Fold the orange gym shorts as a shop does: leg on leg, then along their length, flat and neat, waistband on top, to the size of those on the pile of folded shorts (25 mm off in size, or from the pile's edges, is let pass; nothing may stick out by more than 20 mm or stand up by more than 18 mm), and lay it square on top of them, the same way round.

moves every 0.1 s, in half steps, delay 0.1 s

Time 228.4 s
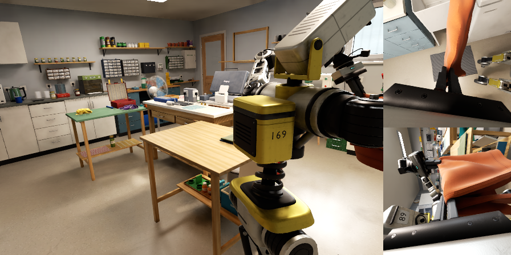C516 R681538429435520574528596499004e668537336 L667541474537585463409526468007e587502535

B545503565
B542502560
L498498499 B539502556
B535502551
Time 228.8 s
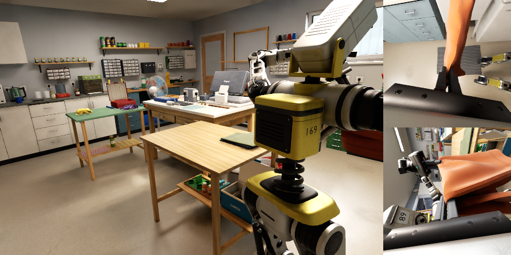C516 R694538457423520560528596504004e698537364 L671541499543585471416526451007e582502544

B532501545
L498498499 B528501539
B523501533
R500498497 B518500526
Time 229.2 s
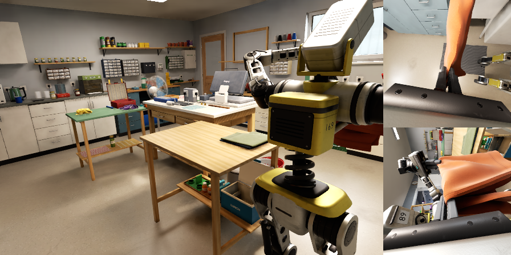C516 R700538477416520550527596508004e715537385 L672541516546585476423526441007e577502549

L498498499 B514500520
B509500514
R501500498 L501500498 B505500507
B504500501
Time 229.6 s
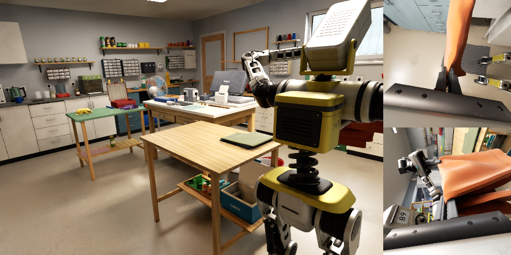C516 R701538484414520546527596509004e721537393 L672541522548585478426526438007e576502551

B509500499
R501500498 B518500500
B528500501
B537500500
